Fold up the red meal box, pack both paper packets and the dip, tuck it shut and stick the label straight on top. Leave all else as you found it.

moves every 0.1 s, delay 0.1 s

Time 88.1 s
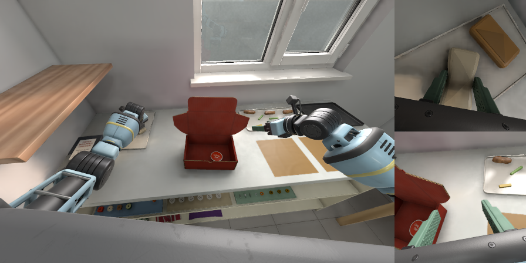C546 R568602359470568567591500541075e627579259 L408643395468588535565494576046e419590299 E505546

L500489500
L499482500
L499481500
L500487500
hold
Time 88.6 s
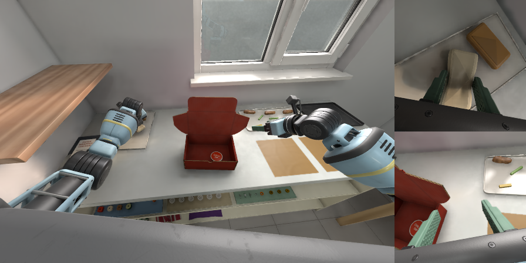C546 R568602359470568567591500541075e627579259 L408636395468588535565493576045e417590299 E505546

hold
hold
L510497491500503500500
L520493482499506500500
L530490474498509500500
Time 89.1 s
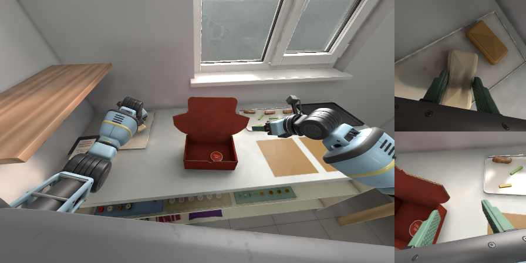C546 R568602359470568567591500541075e627579259 L411635392469588535567494574045e417592297 E505546

L537487470498511500500
L540488467497513500500
L542487466497513500500e498514486
L542487467497513500500
L542487468497513500500
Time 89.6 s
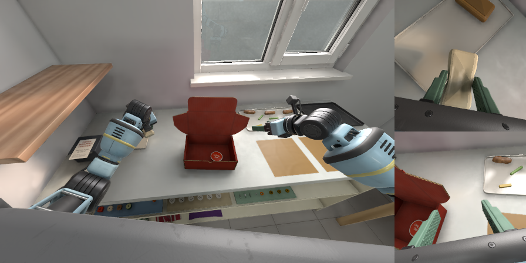C546 R568602359470568567591500541075e627579259 L431628376477590538582497558045e415602288 E505546

L544488468496513500500
L545487470496513500500
L547488472497513500500
L548489475497513500500
L551491478496514499500
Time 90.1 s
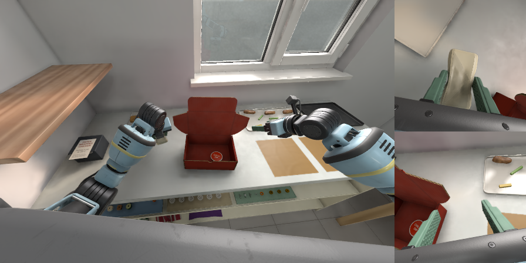C546 R568602359470568567591500541075e627579259 L455621359486592537593499536045e420607285 E505546

L551493481497513499500e522498506
L552497485497513500500
L554499488497513500500
L555500491497513500500
L553503492497513499500
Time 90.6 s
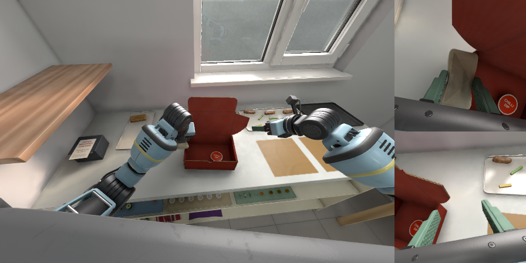C546 R568602359470568567591500541075e627579259 L483619351495594534599500512045e433606288 E505546

L541514494498510499500
L528528496499507500500
L513537498499503500500
L503539500
L499533500
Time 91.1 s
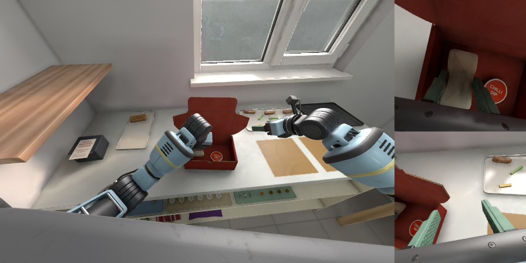C546 R568602359470568567591500541075e627579259 L500632349500595531600500499045e444607287 E505546

L499525500
L500519500
L500515500500500500517
L500509500
hold
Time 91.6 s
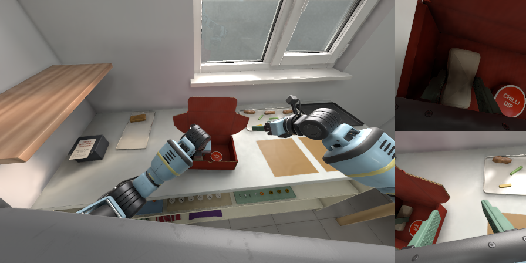C546 R568602359470568567591500541075e627579259 L499644349500595531600500499058e443610283 E505546

hold
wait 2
L500486500502500500500
L500470500503499500500e498494508
L499455500504498500500
L495451500504497501500
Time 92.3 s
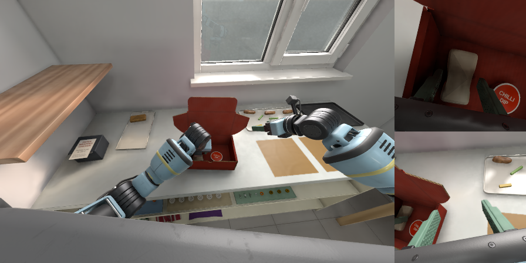C546 R568602359470568567591500541075e627579259 L499638349500594533600500499062e442609284 E505546

L479460501505497501500
L460476502505497501500
L447489503505496501500
L443496505505497500500
L444500509505497501500e455503490
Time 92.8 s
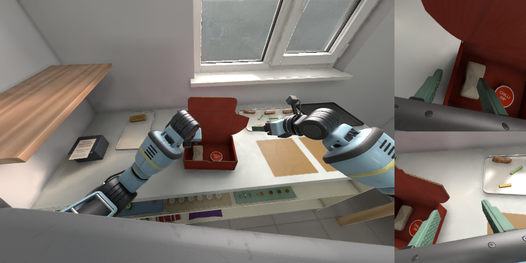C546 R568602359470568567591500541075e627579259 L485620349497591542600501505062e433608285 E505546

L446501514505497501540
L450503521505497501540
L452506528506497501540
L456508535506497501531
L459509539505497501500
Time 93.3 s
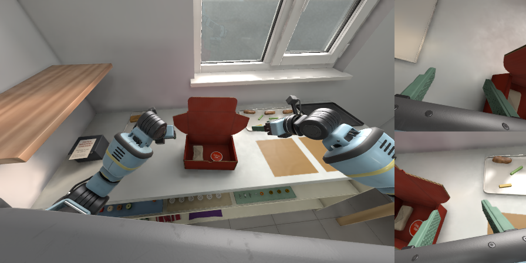C546 R568602359470568567591500541075e627579259 L456622358494586550599501510093e412608280 E505546

L462509541505497501500
L463509542505497501500
L464509541505497501500
L463509541505497500500
L462510540505497500500
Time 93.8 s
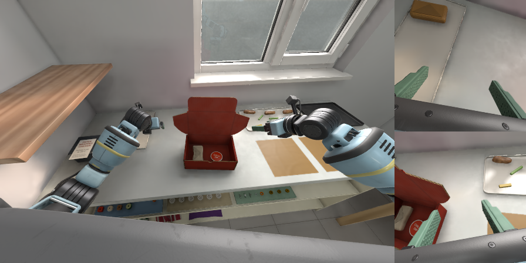C546 R568602359470568567591500541075e627579259 L435627380489582557599502516110e407604283 E505546

L462508540506497501500
L462508540506498501500
L462508539505498501500
L463507537505497500500
L468506533504498500500
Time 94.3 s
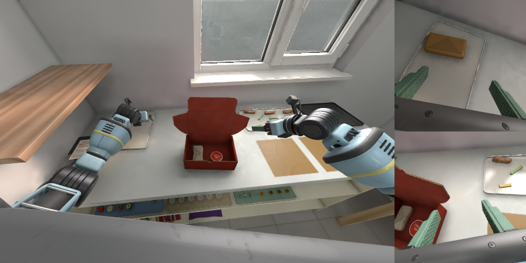C546 R568602359470568567591500541075e627579259 L414632402486576564598501521110e407596291 E505546

L474506527503498501500
L481504521503499501500
L491502511
L498500503
hold
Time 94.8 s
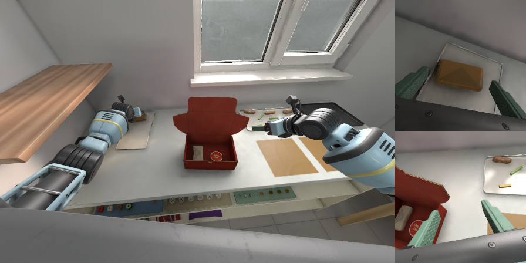C546 R568602359470568567591500541075e627579259 L400634414483572567597500524110e413584301 E505546

hold
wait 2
R500498500 L500498501
Re502501502 L500497501e494507499
R500498500e504505504 L500498501501499500500e489517498
Re504511505 Le487524498
